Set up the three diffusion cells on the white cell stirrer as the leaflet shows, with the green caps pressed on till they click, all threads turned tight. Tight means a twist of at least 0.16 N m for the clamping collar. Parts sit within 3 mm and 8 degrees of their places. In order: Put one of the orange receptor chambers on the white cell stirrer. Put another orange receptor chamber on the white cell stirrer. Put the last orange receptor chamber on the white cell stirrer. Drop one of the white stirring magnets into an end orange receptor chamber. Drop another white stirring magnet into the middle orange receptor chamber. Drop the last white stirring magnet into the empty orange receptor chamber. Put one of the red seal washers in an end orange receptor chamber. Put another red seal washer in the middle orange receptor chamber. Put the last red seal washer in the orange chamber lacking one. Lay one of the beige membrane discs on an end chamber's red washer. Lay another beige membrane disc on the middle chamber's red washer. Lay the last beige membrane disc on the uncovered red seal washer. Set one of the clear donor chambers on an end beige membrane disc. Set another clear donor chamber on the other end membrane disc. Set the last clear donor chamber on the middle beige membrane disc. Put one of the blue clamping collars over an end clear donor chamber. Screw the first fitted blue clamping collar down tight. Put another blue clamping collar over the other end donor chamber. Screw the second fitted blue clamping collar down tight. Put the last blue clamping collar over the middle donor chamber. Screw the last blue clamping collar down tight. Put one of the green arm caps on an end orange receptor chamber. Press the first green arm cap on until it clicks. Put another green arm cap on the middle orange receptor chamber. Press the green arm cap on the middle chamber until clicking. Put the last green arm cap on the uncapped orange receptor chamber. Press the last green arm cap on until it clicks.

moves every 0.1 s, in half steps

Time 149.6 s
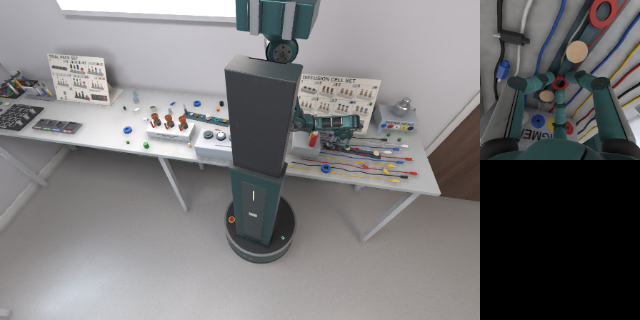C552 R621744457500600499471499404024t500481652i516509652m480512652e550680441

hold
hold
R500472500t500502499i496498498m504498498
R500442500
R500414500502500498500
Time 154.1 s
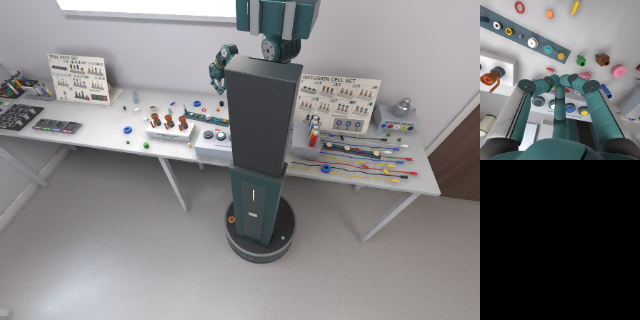C552 R462693517500600500592500461002t500491653i507504653m491505653e508677467

R496494502t500496499i504502499m498501499
R487474513500498500500t500490499i509505499m493504499
R471460525500492500500t500488498i513508499m488507499
R452462544500480500500t500483500i516509500m485509500
R437476557500470500500
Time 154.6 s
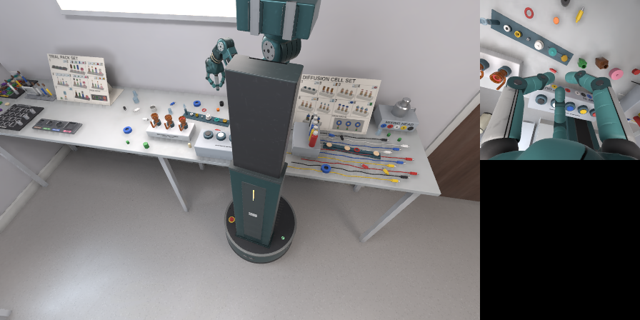C552 R456687521500600500594500467027t500478652i519511652m481511652e502672475

R425484564500464500500
R421488566500462500500
R421490568500462502500
R427494564500464502500
R435502555500470502500
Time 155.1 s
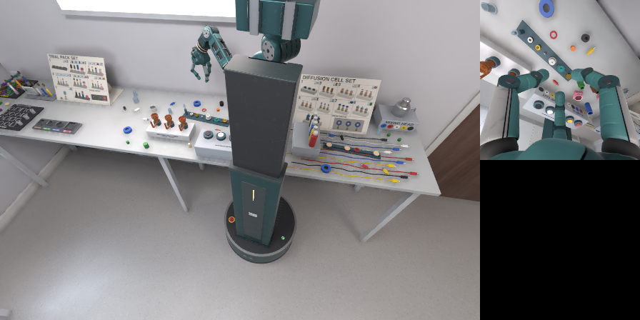C552 R437684538501600499600499499042t500471652i525515652m475515652e489656491

R446512545502478502500
R464524532502488502500
R481528517
R492518506
R500506502
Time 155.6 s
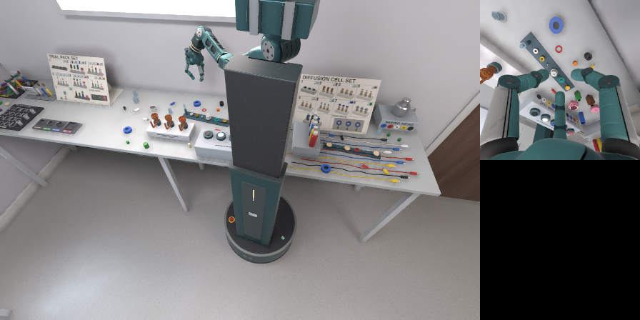C552 R428689546500600500600500509042t500471652i526515652m475515652e484647496

hold
hold
R500502500
R500510500e500510500
R500522498e500522500
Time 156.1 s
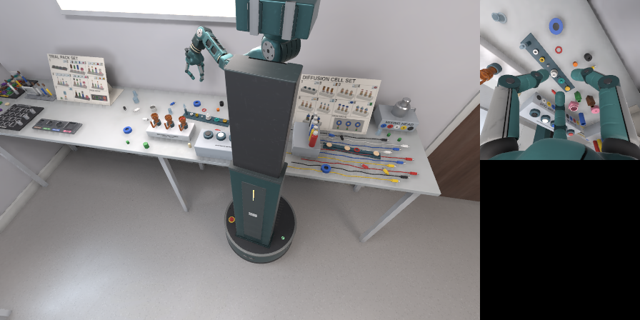C552 R428690546500600500600500509042t500471652i526515652m475515652e484648496

R500536498e500536500
R500546500e500542500
R500554500e500546500
R500550500e500544500
R500544500e500544500
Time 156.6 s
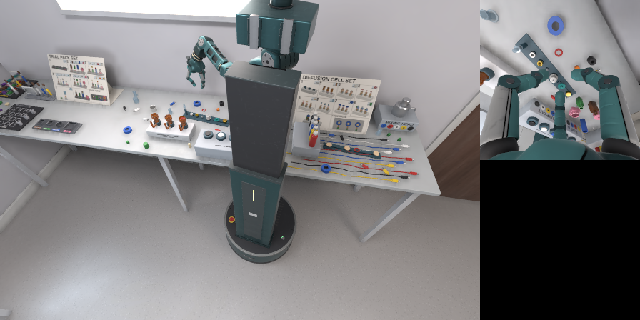C552 R428702546500600500600500509042t500471652i526515652m475515652e484658496

R500540500e500542500
R502540500e500542500
R502542500e500542500
R500542500e500542500
R500540500e498540500
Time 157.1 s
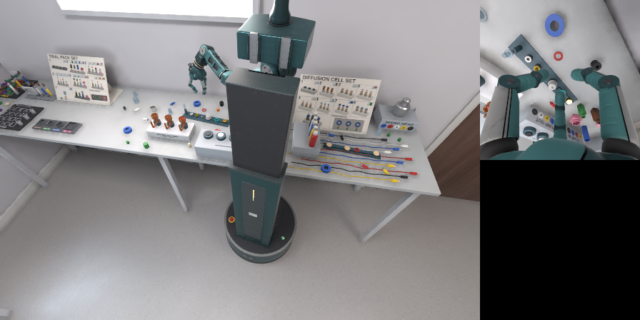C552 R428713546500600500600500509042t500471652i526515652m475515652e485669496

R500538500e500540500
R500538500e500540500
R500540500e500540500
R500536500e498540502
R500524500e498536502
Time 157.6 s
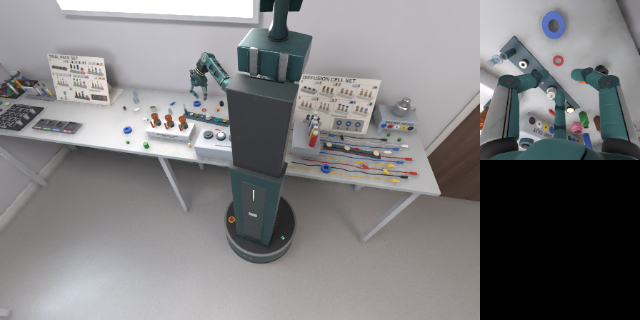C552 R428723546500600500600500509042t500471652i526515652m475515652e484680496

R500510500
hold
hold
hold
hold
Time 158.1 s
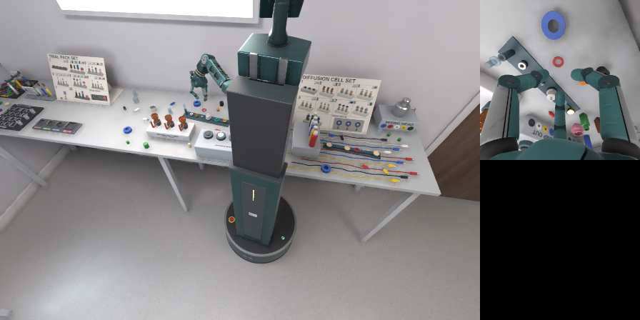C552 R428724546500600500600500509042t500471652i526515652m475515652e484682496

R500526502
R498550502
R498568502
R496570502
R498566500
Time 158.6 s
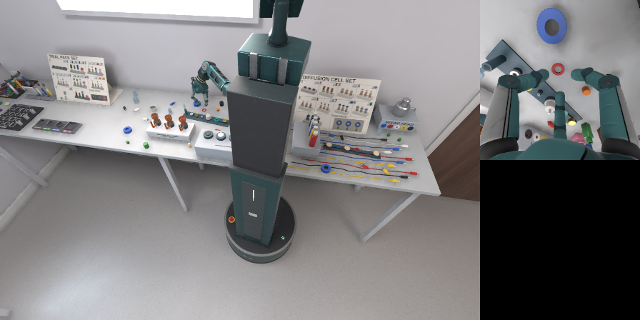C552 R427736546500600500600500509042t500471652i526515652m475515652e485683496

R500556500
R500542500
R500528500
R500514500
hold
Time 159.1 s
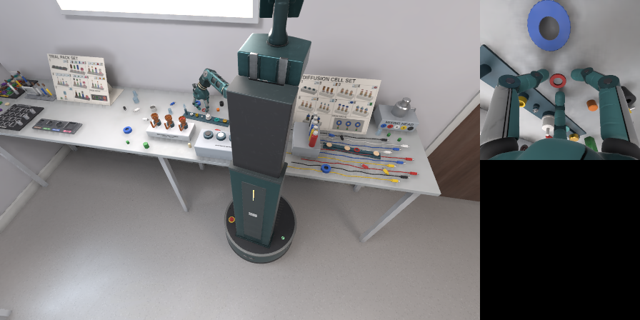C552 R427746546500600500600500509042t500471652i526515652m475515652e485683495

hold
hold
R500502500
R500504500
R500506500
R500508500
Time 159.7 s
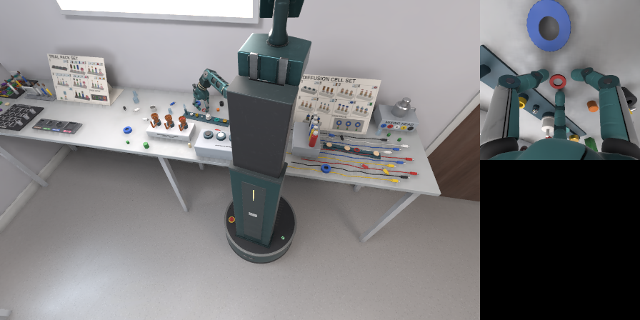C552 R427747546500600500600500509042t500471652i525515652m475515652e485683495

R500510500
R500500500
Rm500500501
hold
hold
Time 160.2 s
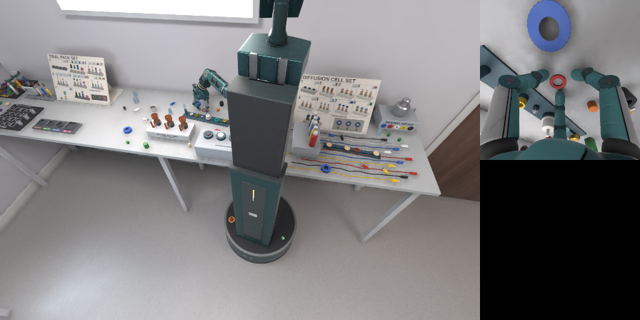C552 R427746546500600500600500509042t500471652i526515652m474515653e485683495

hold
hold
Rt500505500i496498500m505497500
hold
Rt500505500i496498500
Rt500505500i496498500m505497500
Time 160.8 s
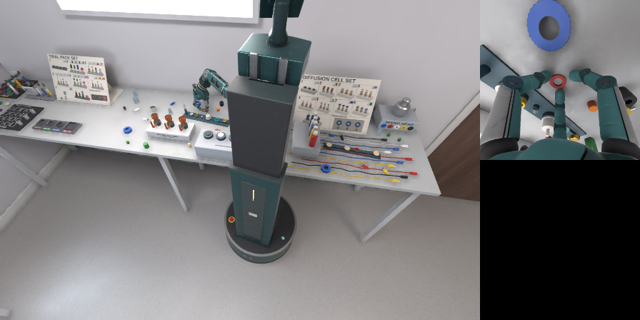C552 R427746546500600500600500509033t500476652i522513652m479512653e485683495

Rt500505500i496498500
Rt500505500i496498500m505497500
Rt500505500i496498500m505497500
R500502500t500501500i496498500m501500500
Rt500499500i496498500
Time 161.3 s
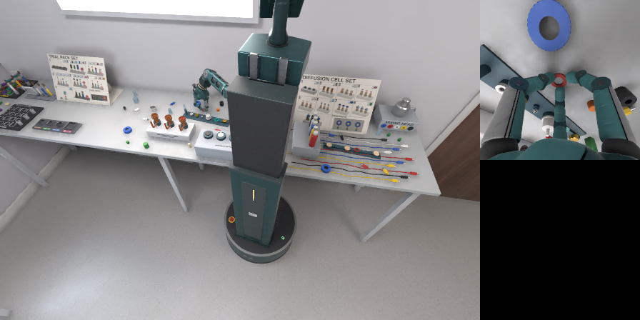C552 R427746546500600500600500509021t500482653i517510652m483510653e485683495

R500504500i496498500
Ri496497500
Ri496497500
Rt500503499i498499499m503498499
Rt500507498i495497497m508496497
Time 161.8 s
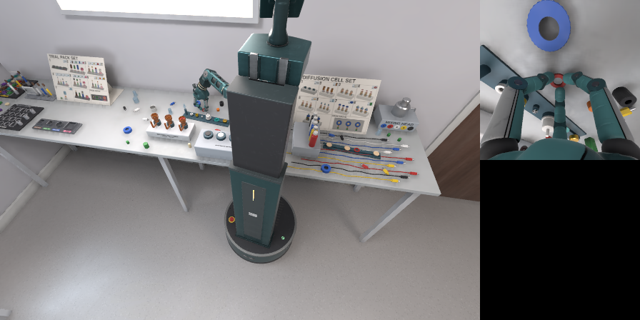C552 R427746546500600500600500509019t500481653i513507653m483510653e485683495

Rt500507497i495497496m508495496
Rt500505498i494497497
Rt500503498i494497497
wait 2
R500494500t500504499
R500486500
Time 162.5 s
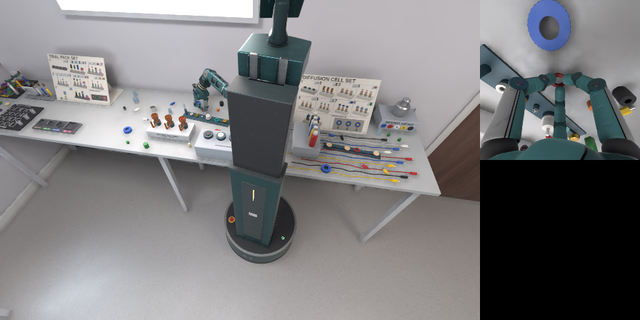C552 R427746546500600500600500509014t500484651i511507651m485509652e485684495

R500476500
R502474500
R502482500
hold
hold
hold
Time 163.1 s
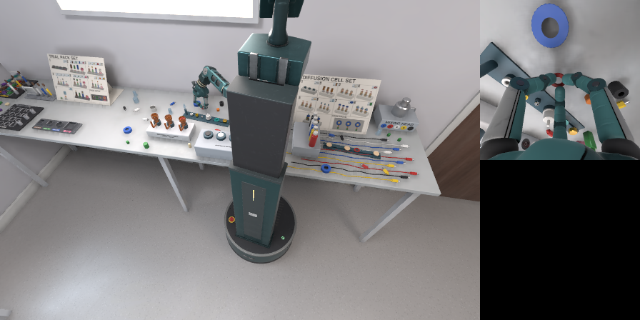C552 R427742546500600500600500509014t500484652i511507651m485509652e485684495

R500496500
R500486498e498486500
R500472498e498470500
R500460500e498456502
R500450500e500454502
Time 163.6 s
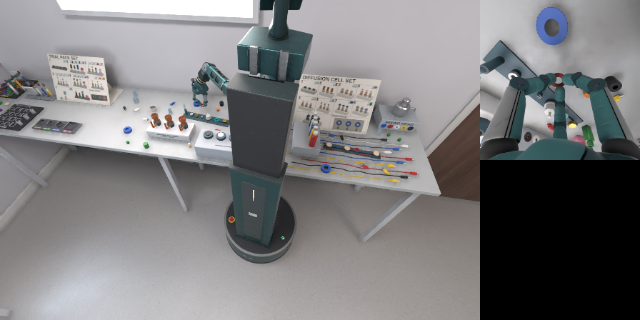C552 R427735546500600500600500509014t500484652i511507651m485509652e485679495

R500442500e500452502
R500446500e500454500
R500454500e500454500
R500454500e500454500
R500454500e500454500
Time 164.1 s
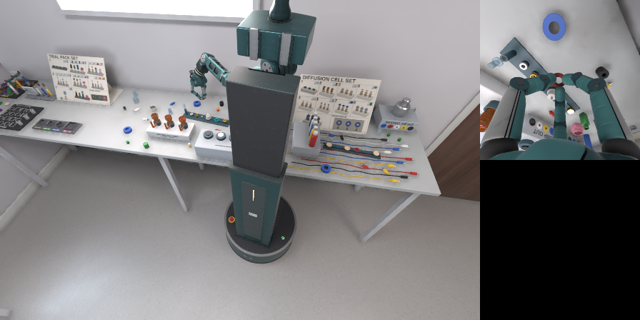C552 R427722546500600500600500509014t500484652i511507651m485509652e485667495

R500454500e500454500
R502456500e500454500
R502456500e500454500
R500454500e500454500
R500460500e498454500
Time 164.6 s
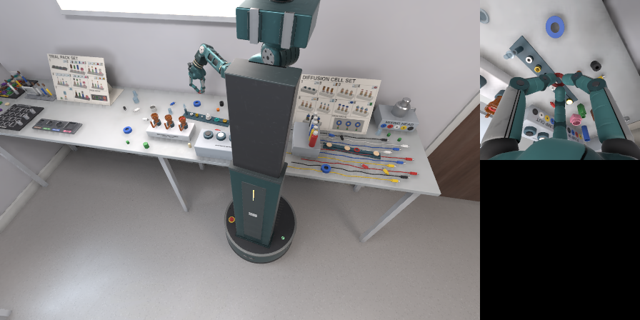C552 R427710546500600500600500509014t500484652i511507651m485509652e485655495

R500470500e500456500
R500484500
hold
hold
R500498500
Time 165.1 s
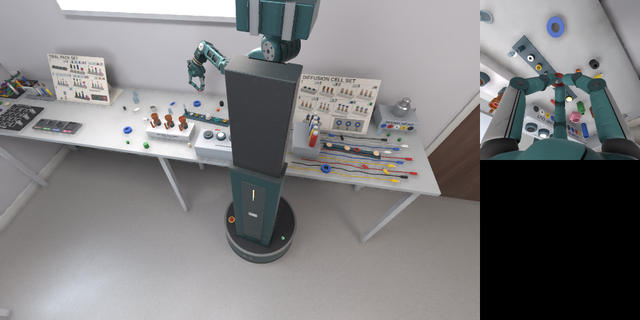C552 R427707546500600500600500509014t500484652i511507651m485509652e485649495

hold
hold
R494486492500498500500
R485466481500496500500
R468460462500500500500
R451470444500508500500
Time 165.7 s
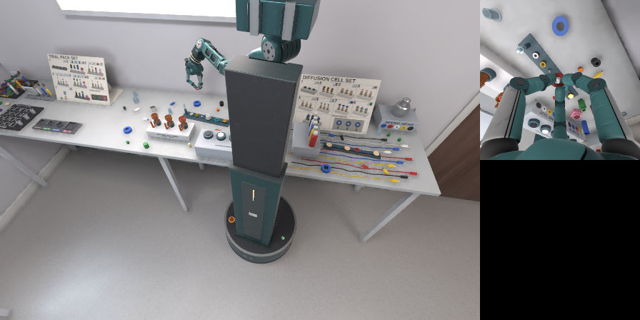C552 R424702543500600500599500510014t500484652i511507651m485509652e483650493

R438484429500512498500
R432488421500514500500
R430492419500516500500
R432494419500516500500
R432492421500516500500
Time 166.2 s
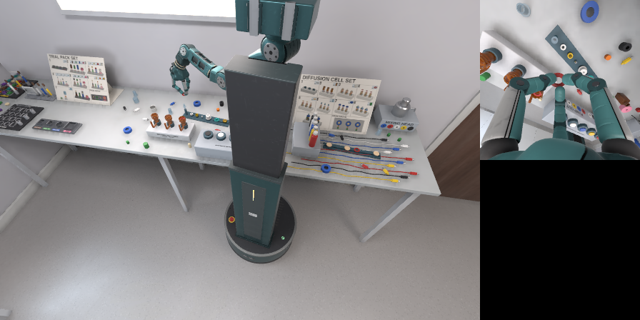C552 R407699523501600500600499498014t500484652i511507651m485509652e475653482

R432492421500516500500
R432494423500516500500
R434496423500514502500
R443502433500512502500
R451510444500508502500
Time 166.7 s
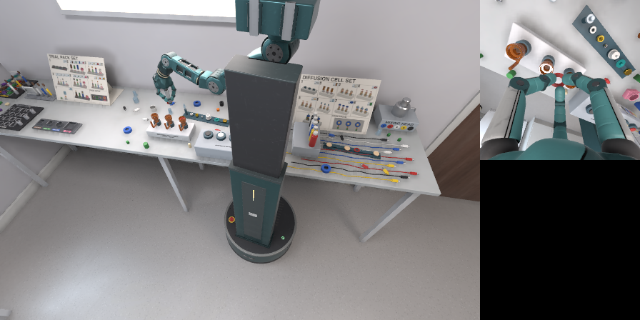C552 R390698504500600500599500484014t500484652i511507651m485509652e466650471

R466522460
R481528475500500500500
R492522490
hold
R500502500
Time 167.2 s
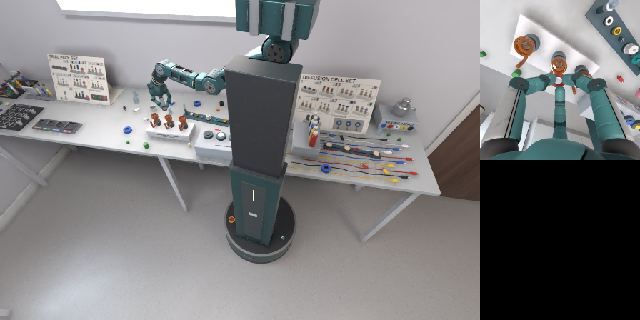C552 R385703498500600500599500483014t500484652i511507651m485509652e463648468

hold
hold
R502514500
R502538502
R502552502498498500500
R500550502
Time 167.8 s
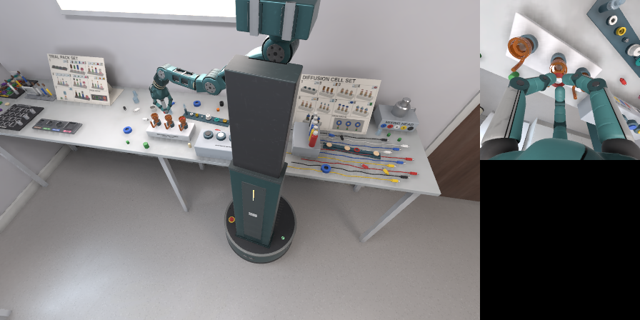C552 R385710498500600500599500484014t500484652i511507651m485509652e463648468

R500540502
R502532500
R500518500
hold
hold
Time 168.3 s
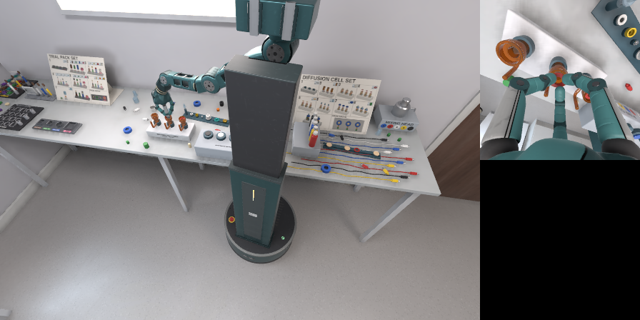C552 R385717498500600499599500484014t500484652i511507651m485509652e462647469

hold
hold
Rt500502499i497498498m504498498
Rt500495500i504502500m498501500
Rt500490501i511506501m493504501
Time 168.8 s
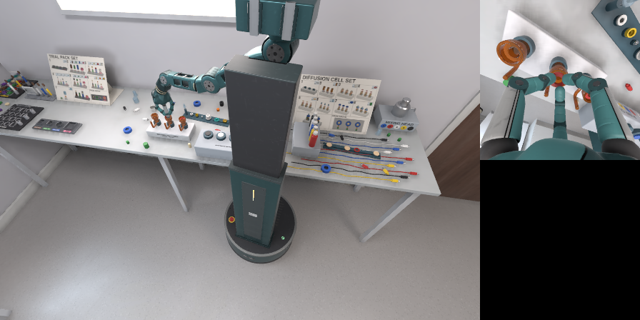C552 R385716498500600499599500484017t500482652i513507651m485509651e462647469

Rt500489501i512507501m491505501
Ri509505501
hold
hold
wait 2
R500470500t500497500i503502500m497502500
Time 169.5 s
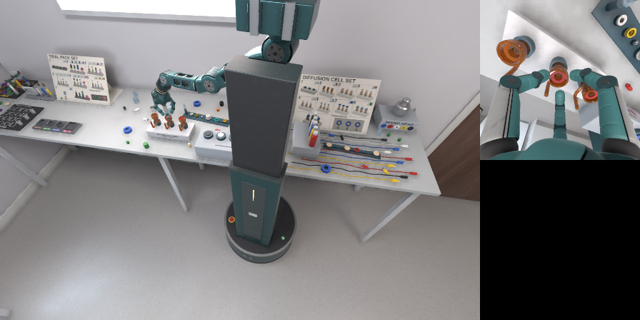C552 R385716498500600499599500484038t500472653i523514652m477514652e462647469

R502440500
R512416501500498500500
R532410502500496498500
R565424509500496500500
R599450511
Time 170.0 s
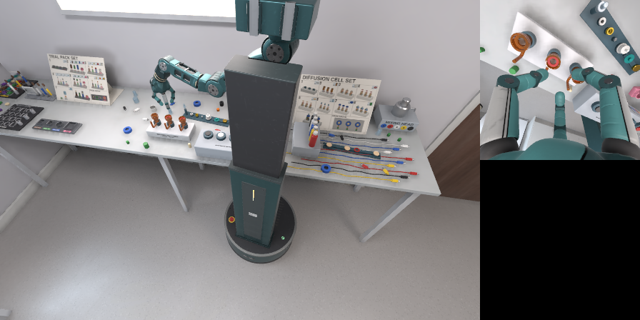C552 R391697499499600500599501486044t500469653i526515652m474515653e468654469

R623478516500502498500
R631492516
R635502517500504498500
R635502517498506498500
R633502518498510496500
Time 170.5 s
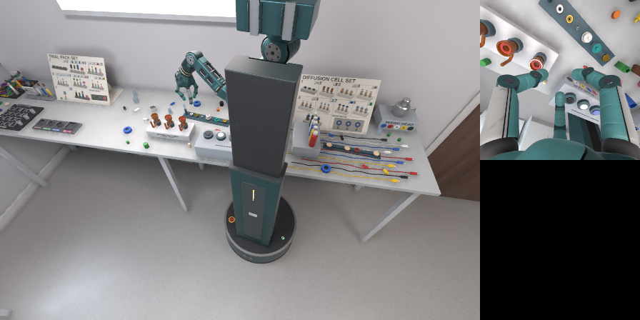C552 R424694503499600500599501483044t500469653i526515652m474515653e489670467

R633502518500512496500
R633502518500512498500
R635502515498514498500
R635502517498518498500
R633502518500520498500
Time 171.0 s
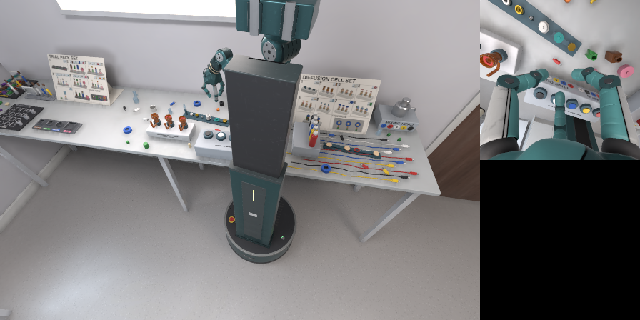C552 R458694507499600500596501471044t500469653i526515652m474515653e508679463

R633502518500524498500
R633502518500526498500
R633502518500530498500
R633502518502532498500
R635502515502536500500
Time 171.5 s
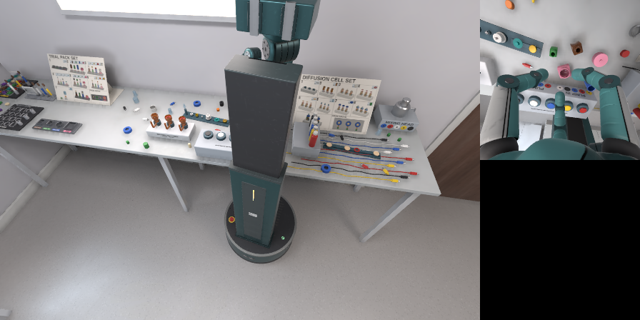C552 R492694511499600501586501449044t500469653i526515652m474515653e522682456

R635502513504538500500
R635502507504538498500
R634500499504540498500
R634502491504542498500
R633502483506542498500
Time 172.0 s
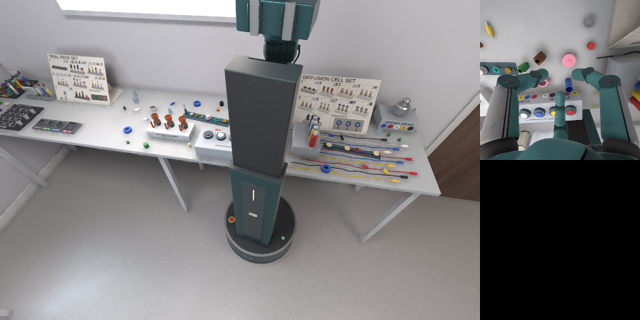C552 R526694511499600505564504423044t500469653i526515652m474515653e528683449

R633502473506542496500
R631500468504542496500
R628502460504544496500
R626502452504544496500
R621502444502544496500
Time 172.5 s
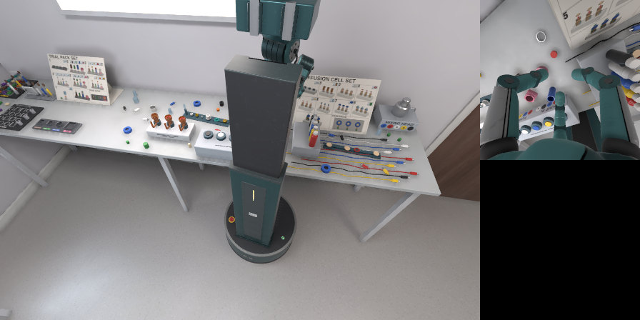C552 R559694502504600509531507405044t500469653i526515652m474515653e530683445

R619502438500542496500
R619502434500540496500
R617502432498540496500
R617502430498538498500
R617500430498534498500
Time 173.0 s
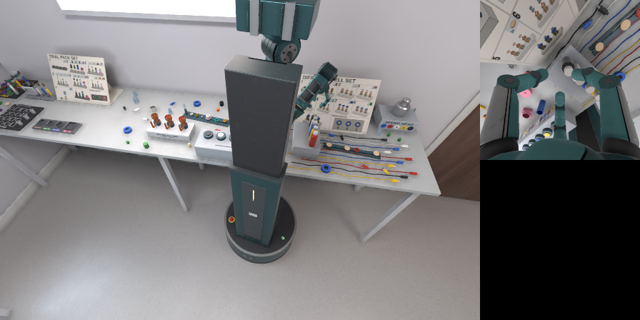C552 R589694485508599507496507400044t500469653i526515652m474515653e539683445

R619500430498530498500
R619500430496528500500
R619502430496524502500
R619502430496522504500
R617500430496518504500
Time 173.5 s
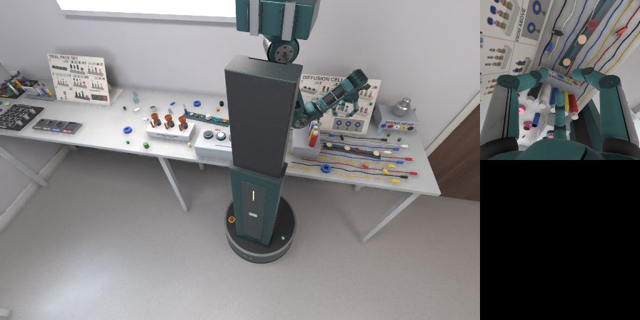C552 R618694467507600503473504404044t500469653i526515652m474515653e558678443

R617502430496516506500
R613516432498512506500
R603538439498508506500
R574576456498502504500
R541608476498496502500
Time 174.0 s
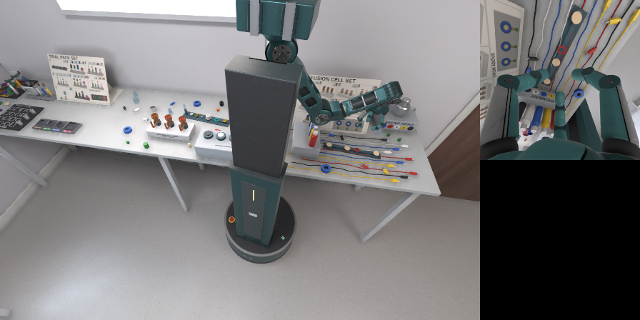C552 R644702451500600500465501406044t500469653i526515652m474515653e576668438

R514624493500492500500
R504618500500490498500
R498580502500492498500
R498534500
hold
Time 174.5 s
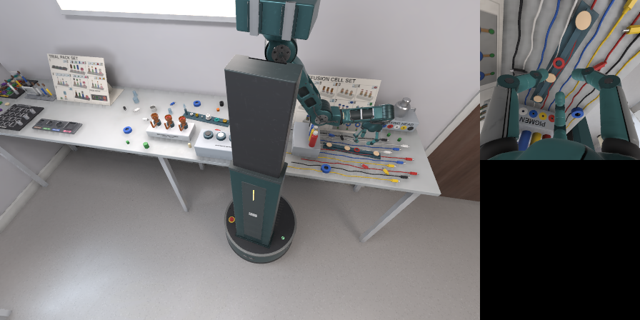C552 R646725450500600500471500404044t500469653i526515652m474515653e575668437

hold
R500532500
R500564502500498500500
R498568502
R502548500
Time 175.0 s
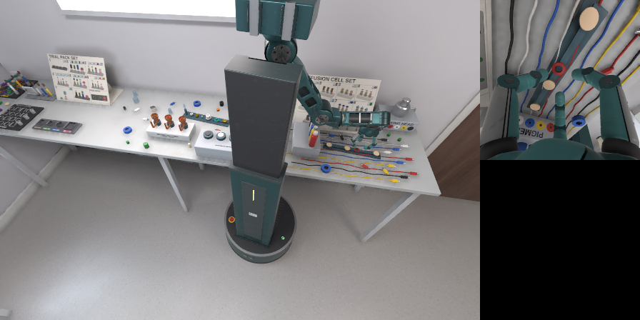C552 R646734450500600500471500404044t500469653i526515652m474515653e576668437

R502526500
hold
R498500500
hold
R498502500
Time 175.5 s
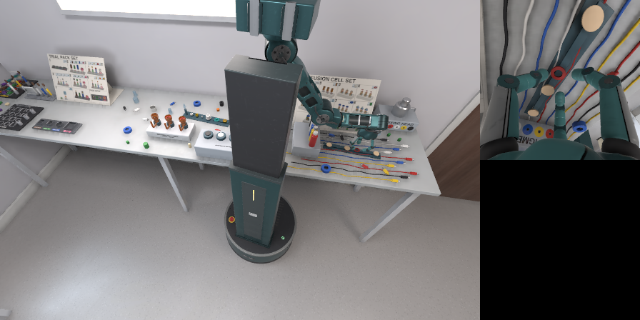C552 R646738450500600500471500404044t500469653i526515652m474515653e577667437

R500516500
R498530498
R498534498
R500530500
R500516500
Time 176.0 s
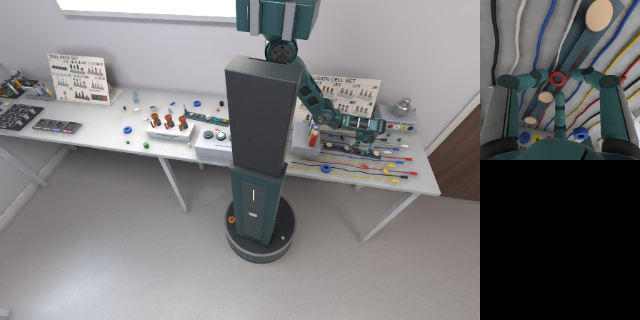C552 R646744450500600500471500404044t500469653i526515652m474515653e578666437

hold
R500500500
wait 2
Rt500503500i498499500m503499500
Rt500505500i496498500m504497500
Rt500505500i496498500
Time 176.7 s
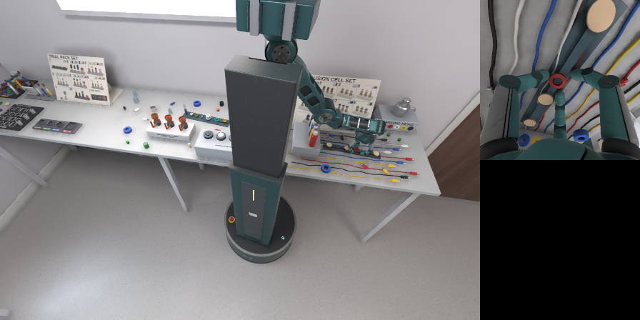C552 R646745450500600500471500404040t500472653i525514652m476514653e579666437

Rt500505500i496498500m504497500
Rt500505500i496498500m504497500
Rt500505500i496498500m504497500
Rt500505500i496498500m505497500
Rt500505500i496498500m505497500
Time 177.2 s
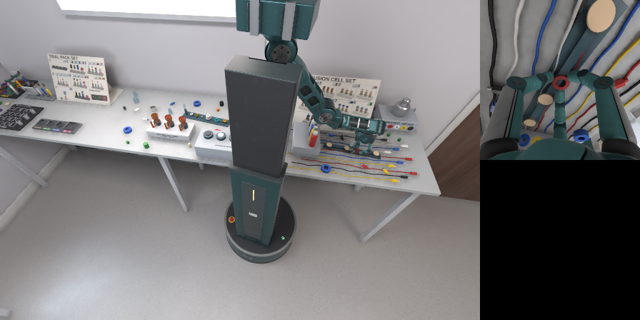C552 R646745450500600500471500404027t500480653i520511653m481511653e579666437

Rt500502499i498499499m502499499
Rt500504498i494496497m506497497
Rt500505497i492496496m508496496
hold
hold
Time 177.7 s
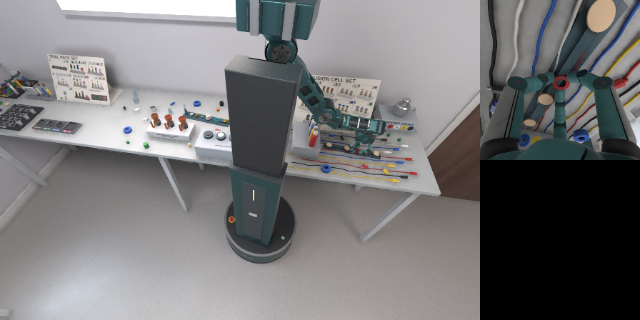C552 R646745450500600500471500404024t500481652i519511652m482510653e579666437

R498472500
R498440500
R500414500
R498402500498502500500
R498390502500504500500
